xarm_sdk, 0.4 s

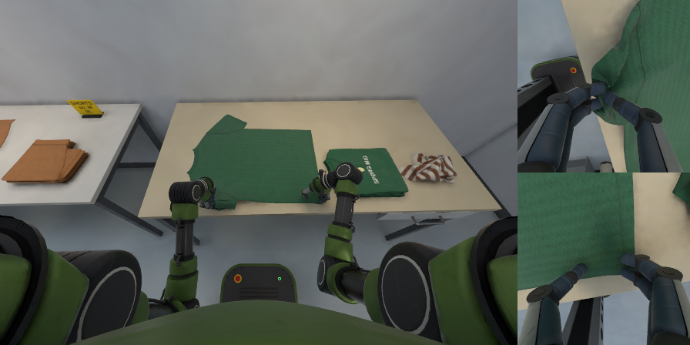R 461 -260 818, 0 0 -100, -12 -99 0, 47, tips 0 -33 146, 12 32 146, -12 32 146. L 420 208 873, 0 0 -100, 96 -27 1, 0, tips 0 6 142, 12 -6 144, -12 -5 143. Base. Head 0 57. Camera 101 0 1606, 54 0 -84, 0 -100 0
right.set_servo_cartesian([461.3, -259.8, 818.0, -179.9, 0.2, -6.6])
right.set_gripper_position(319)
right.move_thumb(0.0, -32.7, 145.5)
right.move_index(11.5, 31.7, 146.2)
right.move_middle(-11.5, 31.8, 146.4)
left.set_servo_cartesian([419.9, 208.1, 872.5, 179.7, 0.1, 74.4])
left.set_gripper_position(0)
left.move_thumb(0.0, 6.1, 141.7)
left.move_index(11.5, -6.3, 143.6)
left.move_middle(-11.5, -4.6, 143.5)
base.move(0.0, 0.0, 0.0)
head.move(0.1, 57.4)

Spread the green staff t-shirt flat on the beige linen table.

right.set_servo_cartesian([461.4, -256.0, 815.1, -179.9, 0.3, -6.7])
right.set_gripper_position(34)
right.move_thumb(0.0, -4.1, 135.5)
right.move_index(11.5, 9.8, 140.6)
right.move_middle(-11.5, 10.1, 140.8)
left.set_servo_cartesian([420.3, 208.1, 872.4, 179.7, 0.1, 74.4])
left.move_thumb(0.0, -14.3, 129.4)
left.move_index(11.5, 10.1, 135.2)
left.move_middle(-11.5, 10.7, 135.3)
base.move(-0.1, -0.2, 0.0)
head.move(-0.1, 57.5)
